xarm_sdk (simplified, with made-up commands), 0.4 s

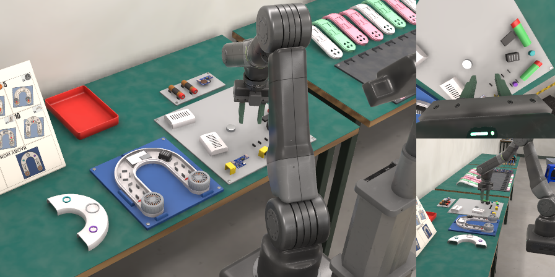R 493 -248 62, 0 1 -100, -59 -81 -1, 42. Base. Camera -643 893 1259, 59 -51 -62, -62 -78 6
arm.set_servo_cartesian([493.3, -248.1, 61.6, -179.5, 0.0, -36.2])
arm.set_gripper_position(324)
base.move(0.0, 0.0, 0.0)

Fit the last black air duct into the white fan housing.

arm.set_servo_cartesian([480.0, -323.8, 53.5, -180.1, -0.2, -29.7])
base.move(0.0, 0.1, 0.0)
